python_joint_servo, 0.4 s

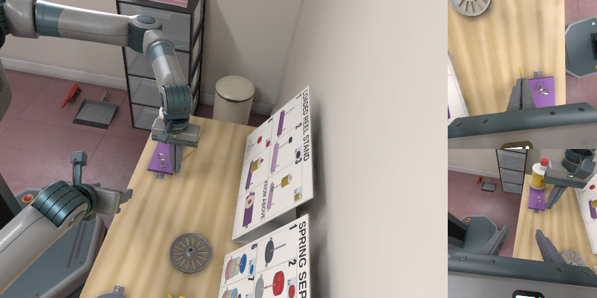R joints 64 72 -62 130 -76 59 -29, 471 -215 940, 12 66 -74, 98 -18 0, 73. L joints 83 10 -86 85 -96 89 -25, 618 -53 849, 0 -5 -100, -99 16 0, 2. Torso joints 637. Base. Camera 667 -726 1668, 9 68 -73, 99 -2 10
right.servo_j([1.115, 1.260, -1.086, 2.263, -1.319, 1.028, -0.502])
right.gripper.move(0.073)
left.servo_j([1.445, 0.170, -1.499, 1.479, -1.683, 1.554, -0.434])
left.gripper.move(0.002)
torso.move(0.637)
base.move(0.000, 0.000, 0.000)

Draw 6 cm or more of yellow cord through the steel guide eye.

right.servo_j([1.111, 1.075, -1.131, 2.181, -1.460, 1.025, -0.408])
right.gripper.move(0.050)
left.servo_j([1.394, 0.417, -1.405, 1.652, -1.611, 1.473, -0.536])
left.gripper.move(0.000)
